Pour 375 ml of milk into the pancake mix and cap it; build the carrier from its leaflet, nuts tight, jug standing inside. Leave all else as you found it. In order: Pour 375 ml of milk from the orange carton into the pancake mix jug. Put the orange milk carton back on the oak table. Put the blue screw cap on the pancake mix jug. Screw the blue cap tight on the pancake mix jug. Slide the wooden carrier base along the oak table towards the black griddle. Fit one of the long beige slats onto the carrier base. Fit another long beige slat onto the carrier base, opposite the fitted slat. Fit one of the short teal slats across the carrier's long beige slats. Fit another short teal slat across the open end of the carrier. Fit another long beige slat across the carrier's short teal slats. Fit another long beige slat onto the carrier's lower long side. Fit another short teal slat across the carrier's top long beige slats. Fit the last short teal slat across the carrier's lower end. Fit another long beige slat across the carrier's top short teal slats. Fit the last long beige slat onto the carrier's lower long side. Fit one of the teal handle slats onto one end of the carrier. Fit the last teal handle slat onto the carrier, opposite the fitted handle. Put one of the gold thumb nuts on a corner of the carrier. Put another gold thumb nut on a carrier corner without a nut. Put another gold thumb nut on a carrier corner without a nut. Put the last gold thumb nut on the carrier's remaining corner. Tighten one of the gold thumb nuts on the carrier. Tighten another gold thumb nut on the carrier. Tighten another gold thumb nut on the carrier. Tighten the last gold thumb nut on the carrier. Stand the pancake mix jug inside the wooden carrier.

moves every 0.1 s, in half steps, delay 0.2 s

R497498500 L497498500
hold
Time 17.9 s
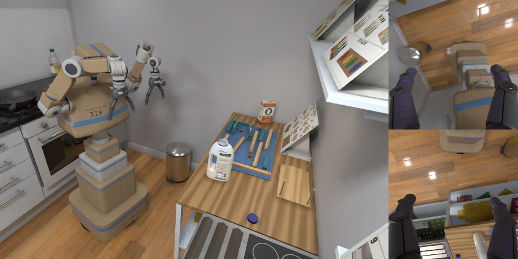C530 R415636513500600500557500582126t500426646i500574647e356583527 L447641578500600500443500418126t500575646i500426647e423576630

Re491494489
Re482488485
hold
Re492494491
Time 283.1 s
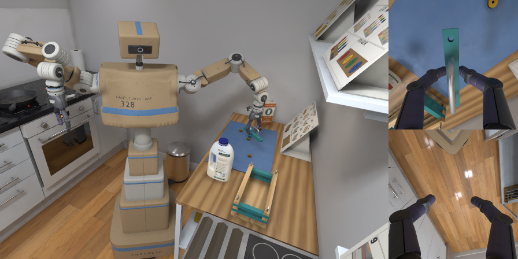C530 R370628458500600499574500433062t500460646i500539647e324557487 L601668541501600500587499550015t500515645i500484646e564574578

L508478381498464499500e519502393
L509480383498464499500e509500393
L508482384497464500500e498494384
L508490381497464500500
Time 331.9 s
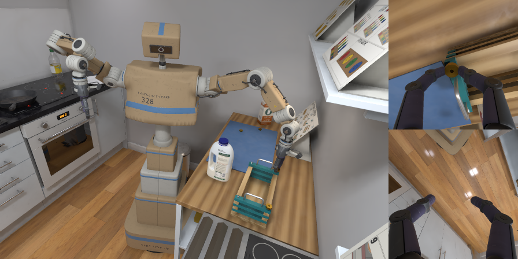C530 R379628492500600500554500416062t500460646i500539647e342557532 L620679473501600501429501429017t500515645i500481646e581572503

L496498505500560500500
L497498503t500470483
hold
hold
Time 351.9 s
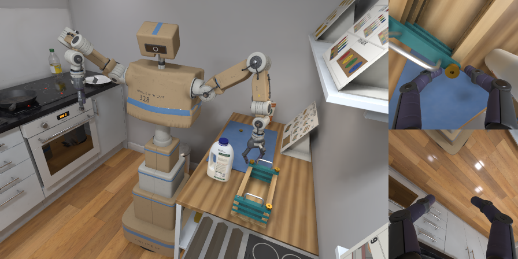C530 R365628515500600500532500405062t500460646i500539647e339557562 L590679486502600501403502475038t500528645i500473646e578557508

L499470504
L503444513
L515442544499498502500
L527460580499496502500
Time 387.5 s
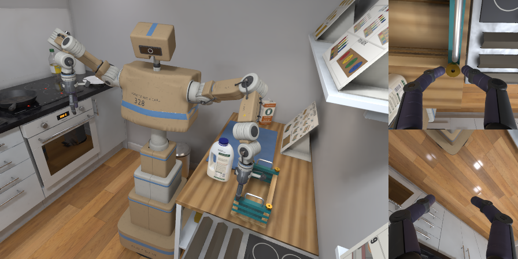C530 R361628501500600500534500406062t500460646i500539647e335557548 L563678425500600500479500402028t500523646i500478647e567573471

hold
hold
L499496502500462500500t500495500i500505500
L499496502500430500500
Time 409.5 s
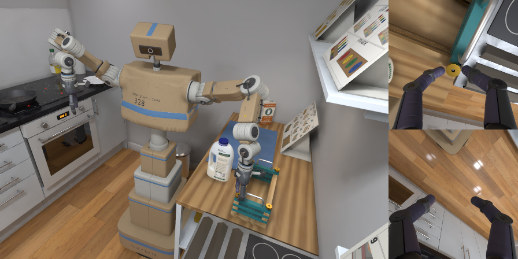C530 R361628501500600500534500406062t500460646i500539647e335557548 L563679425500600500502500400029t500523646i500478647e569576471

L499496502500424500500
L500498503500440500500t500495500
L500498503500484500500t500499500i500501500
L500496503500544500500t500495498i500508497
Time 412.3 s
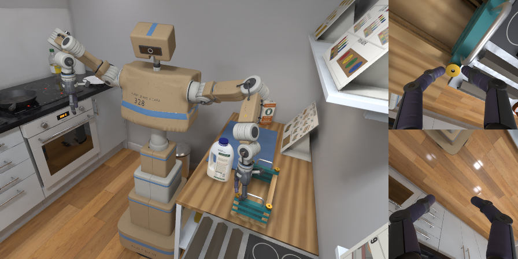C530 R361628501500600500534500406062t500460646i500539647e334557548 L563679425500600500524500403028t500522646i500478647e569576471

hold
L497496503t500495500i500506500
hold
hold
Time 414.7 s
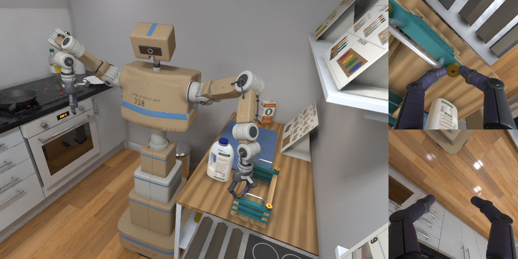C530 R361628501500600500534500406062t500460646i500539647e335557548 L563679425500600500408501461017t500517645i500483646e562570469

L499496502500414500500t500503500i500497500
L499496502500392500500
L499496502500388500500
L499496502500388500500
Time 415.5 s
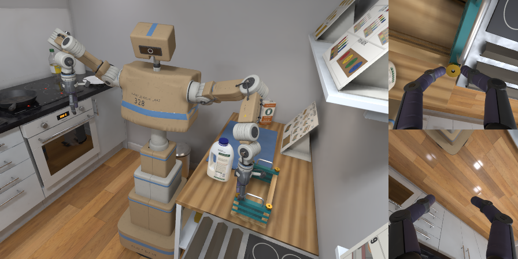C530 R361628501500600500534500406062t500460646i500539647e335557548 L563679425500600500505500400025t500521645i500479646e568575471

hold
L499496504500496500500t500501500
Lt500502500i500499500
Lt500497500i500504500
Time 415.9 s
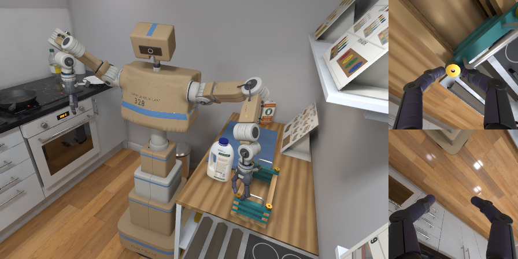C530 R361628501500600500534500406062t500460646i500539647e335557548 L563679425500600500543500410026t500521645i500479646e570578472

hold
hold
Lt500502500i500505500
Lt500494498i500510497
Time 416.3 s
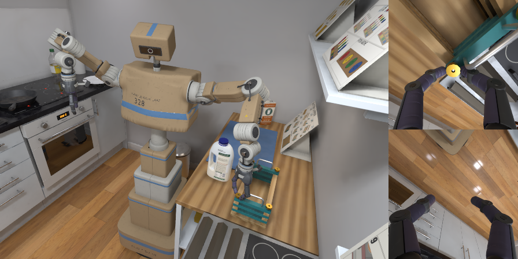C530 R361628501500600500534500406062t500460646i500539647e335557548 L563679425500600500543500410022t500520646i500481647e570578472

L499496502498502499500t500481492i500528487
L499496502498508499500t500469484i500542473
L499498502500534500500t500468482i500545469
L499498502500562500500t500468482i500545469
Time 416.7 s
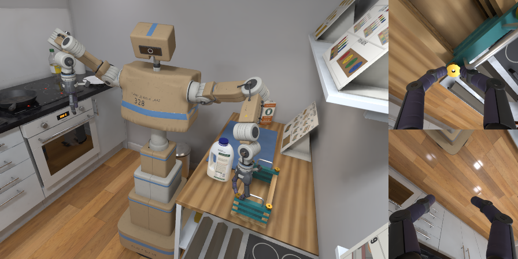C530 R361628501500600500534500406062t500460646i500539647e335557548 L563679425500600500542500409018t500518645i500483646e570577472

L500496503500576500500
L499496504500580500500t500469483
L499496504500582500500
L499496504500582500500
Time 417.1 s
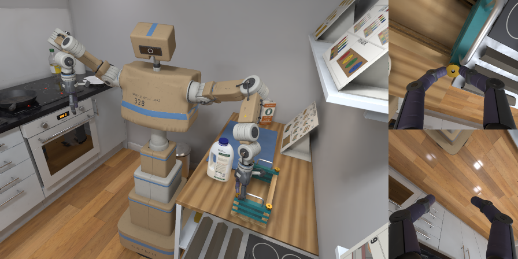C530 R361628501500600500534500406062t500460646i500539647e335557548 L563679425500600500501500400017t500517645i500483646e568576471

L500496503498580499500
L500496503498580499500
L500496503500582500500e490494494
L500496503500576500500
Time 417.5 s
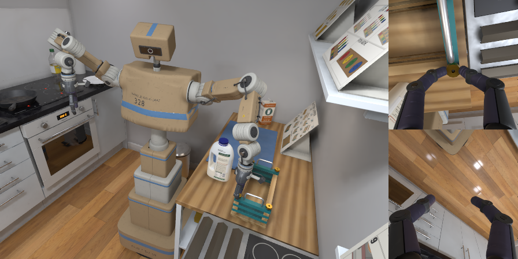C530 R361628501500600500534500406062t500460646i500539647e335557548 L563679425501600500446500416017t500517645i500483646e566573470

L500496503499548502500
hold
L499496504500504500500
hold
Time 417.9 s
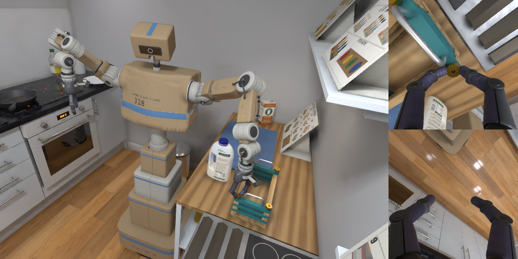C530 R361628501500600500534500406062t500460646i500539647e334557548 L563679425500600500415500447017t500517645i500483646e564571470

hold
Lt500476488i500536479
L500494503500492500500t500491497i500514495
L500494503500456500500t500501500i500499500
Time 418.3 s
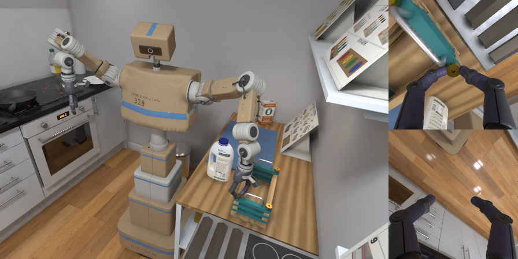C530 R361628501500600500534500406062t500460646i500539647e334557548 L563679425500600500415500447017t500517645i500483646e564571469

L499496502499418502500t500503500i500497500
L499496502499396502500
L499496502500392500500
L499496502501392498500
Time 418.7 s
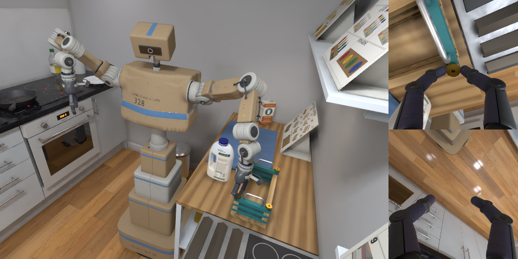C530 R361628501500600500534500406062t500460646i500539647e334557548 L563679425500600500441500419023t500520645i500480646e566572470

L497498503500392500500
L499498504500394500500t500499500i500499500
L500496503500398500500
L500496503501436498500i500499500
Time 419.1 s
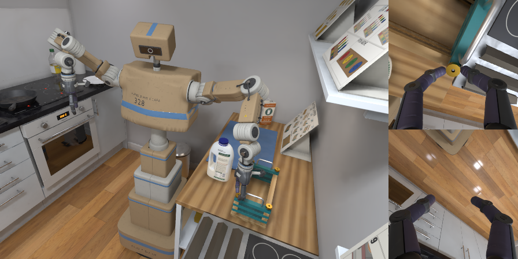C530 R361628501500600500534500406062t500460646i500539647e335557548 L563679425500600500515500401024t500521645i500480646e569576471

L500496503501476498500
L497496503500496500500
L497496503
Lt500497501i500504500
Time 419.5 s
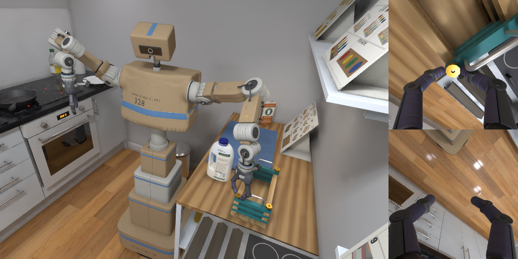C530 R361628501500600500534500406062t500460646i500539647e335557548 L563679425500600501551500414025t500520645i500479646e570578471

Lt500502501
hold
Lt500495498i500507497
L499496502498502499500t500480492i500526488
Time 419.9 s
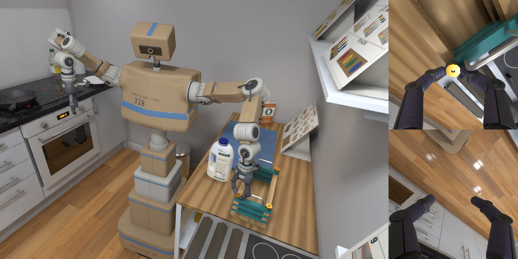C530 R361628501500600500534500406062t500460646i500539647e335557548 L563679425500600500551500414023t500520646i500481647e571578472

Lt500470485i500540476
L499496502500506500500t500471485i500539476
L497496503500532500500t500471484i500541474
L497498503500560500500t500469482i500544470
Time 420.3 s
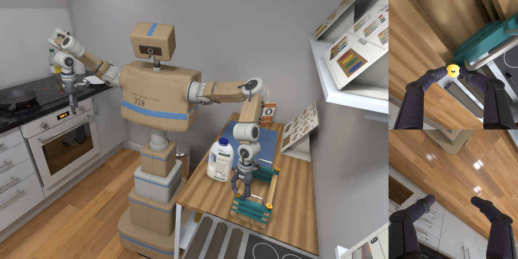C530 R361628501500600500534500406062t500460646i500539647e335557548 L563679425500600500550500414018t500517645i500483645e571578472

L499498504499576502500
L499496504499574502500t500469483
L499496504500548500500
hold
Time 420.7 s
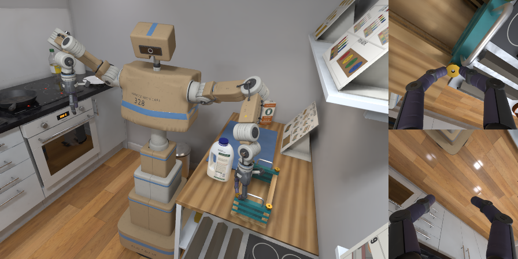C530 R361628501500600500534500406062t500460646i500539647e335557548 L563679425500600500512500401017t500517645i500483645e569577471

hold
L497496503498502499500
hold
hold
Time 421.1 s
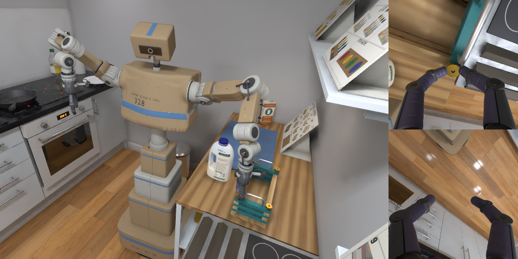C530 R361628501500600500534500406062t500460646i500539647e334557548 L563679425500600500498500400017t500517645i500483645e568575471

L499496504500526500500
L499496504500546500500
L499496504500538500500
hold
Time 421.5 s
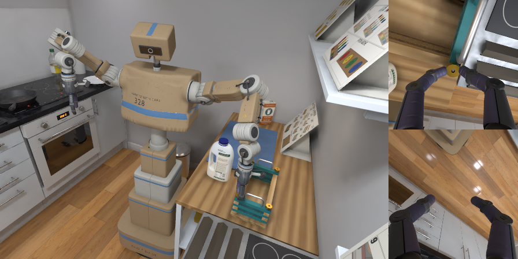C530 R361628501500600500534500406062t500460646i500539647e334557548 L563679425500600500487500401018t500517645i500483645e568575471

hold
hold
Lt500483493i500525489
L497494503500500500500t500499500i500501500
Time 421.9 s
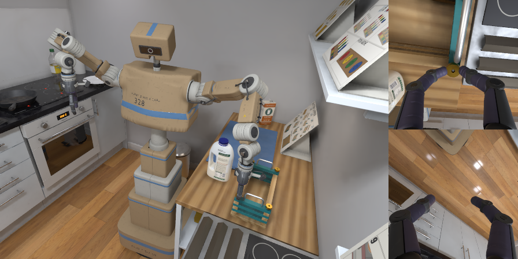C530 R361628501500600500534500406062t500460646i500539647e334557548 L563679425500600500476500403018t500517645i500483645e567574471

Lt500502500i500498500
L499496502t500504500i500496500
hold
hold
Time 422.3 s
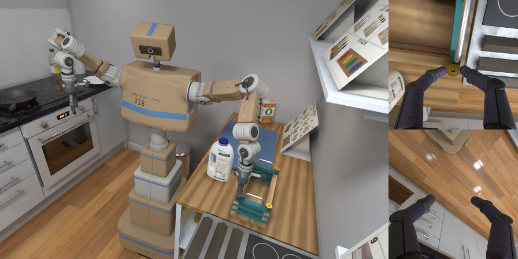C530 R361628501500600500534500406062t500460646i500539647e334557548 L563679425500600500476500403023t500520645i500481646e567574471

L500472503i500498500
L502448501t500501500i500498500
L510436498500494500500t500502501i500497501
L522440492500486500500
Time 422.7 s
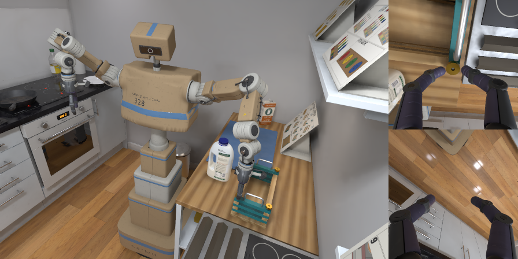C530 R361628501500600500534500406062t500460646i500539647e335557548 L563676425500600500476500403027t500522645i500478646e567573471

L543460483500476500500t500502501
L557482475500468500500t500501500
L566496471500462500500
L567498473500462500500
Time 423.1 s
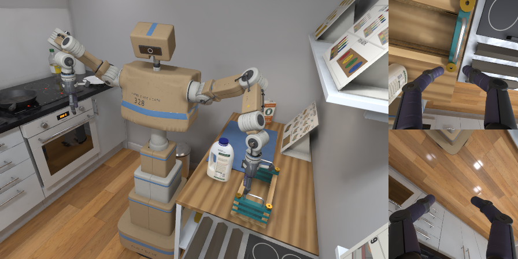C530 R361628501500600500534500406062t500460646i500539647e335557548 L569666422500600500488500401032t500524646i500476647e567569474

L567496473498462499500
L564496473498464499500
L560500475500466497500
L555502478500470497500
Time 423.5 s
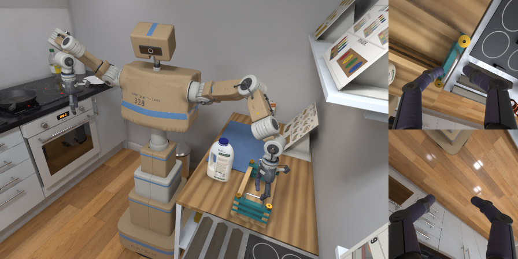C530 R361628501500600500534500406062t500460646i500539647e334557548 L583666416499600500515500401032t500525646i500476647e566575469

L534502487498482499500
hold
L500496503498498499500
hold
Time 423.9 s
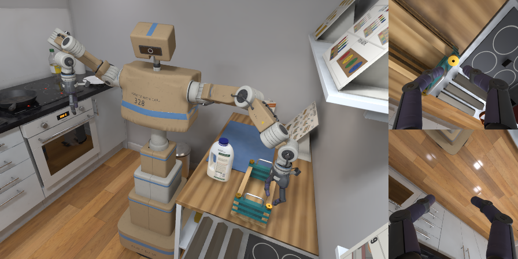C530 R361628501500600500534500406062t500460646i500539647e334557548 L593667412500600500532500405032t500525646i500476647e563583463

hold
L497516503500504500500t500499500i500501500
L499536504500506500500
L499542504
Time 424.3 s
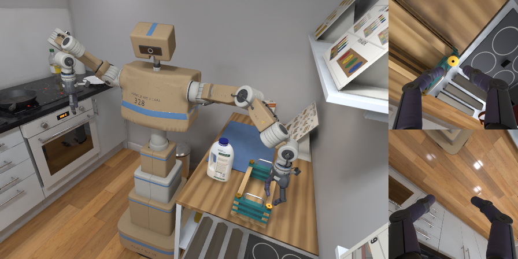C530 R361628501500600500534500406062t500460646i500539647e334557548 L593667412500600500532500405032t500525646i500476647e563583463

L499538504
L497528503
L497518503
L499508504
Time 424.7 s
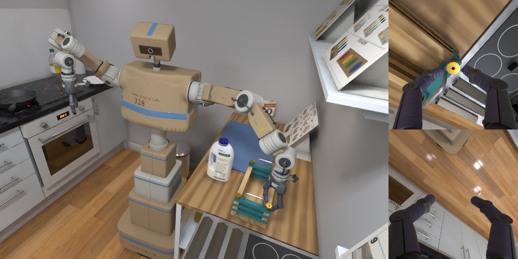C530 R361628501500600500534500406062t500460646i500539647e334557548 L593676412500600500530500405030t500524646i500477647e564588462

hold
hold
hold
hold
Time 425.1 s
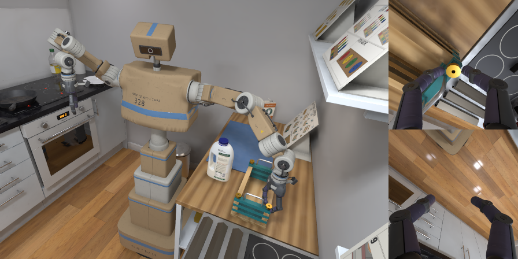C530 R361628501500600500534500406062t500460646i500539647e334557548 L593679412500600500530500405030t500524646i500477647e564589462

hold
L497494503
hold
hold
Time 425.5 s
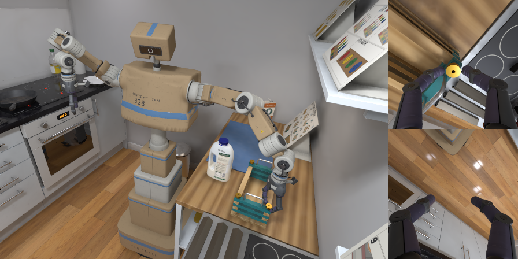C530 R361628501500600500534500406062t500460646i500539647e334557548 L593679412500600500530500405030t500524646i500477647e564589462

hold
L499496502t500495500i500505500
hold
L499496502500502500500t500495500i500505500
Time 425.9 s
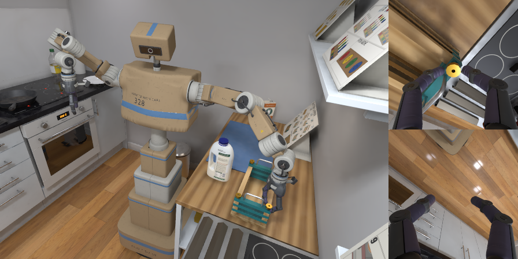C530 R361628501500600500534500406062t500460646i500539647e334557548 L593678412500600500530500405030t500524646i500477647e564589462

Lt500495500i500505500
Lt500495500i500501500
L499496504498508499500t500498499i500505498
L499498504500546500500t500494497i500512495
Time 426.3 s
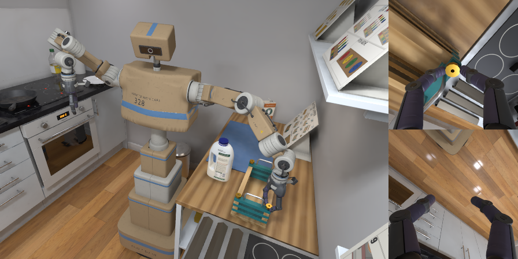C530 R361628501500600500534500406062t500460646i500539647e334557548 L593678411500600500529500404021t500518646i500480647e564589462

L499498504500586500500t500490496i500518493
L497496503500608500500t500488495i500519493
L497494503499614502500
L497496503499614502500
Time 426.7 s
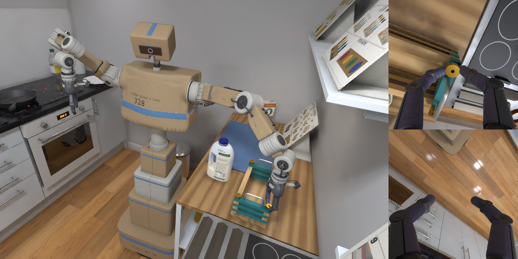C530 R361628501500600500534500406062t500460646i500539647e334557548 L593679412500600500489500401019t500517646i500482646e564588462

L500496503499614502500
L500494503498612499500
L499494502498606499500
L499496502499568502500
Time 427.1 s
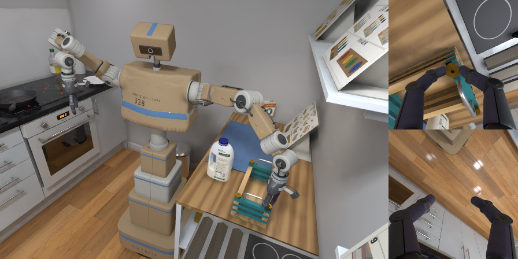C530 R361628501500600500534500406062t500460646i500539647e334557548 L593679412499600501421500439019t500517646i500482646e563586462

L499496502499528502500
hold
hold
Lt500491497i500513495
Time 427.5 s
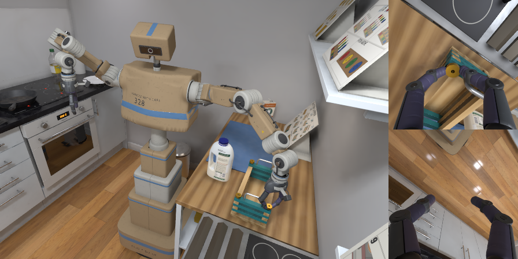C530 R361628501500600500534500406062t500460646i500539647e335557548 L593679412499600500403499476019t500517646i500482646e562585462

L499496502500488500500t500497499i500505499
L499496502500446500500t500501500i500499500
L497496503500402500500t500503500i500497500
L497496503498382499500t500504500i500497500
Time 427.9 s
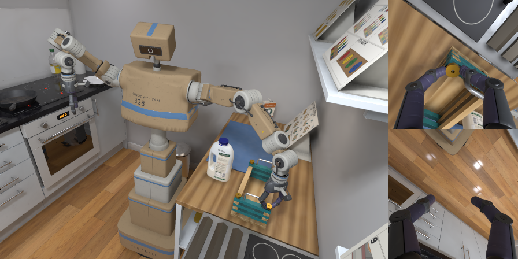C530 R361628501500600500534500406062t500460646i500539647e335557548 L593678412499600500405500470020t500518646i500481647e562585462

L499496504500374500500e509514502
L499496504500376500500
L499496504501386498500
L497496503501426498500
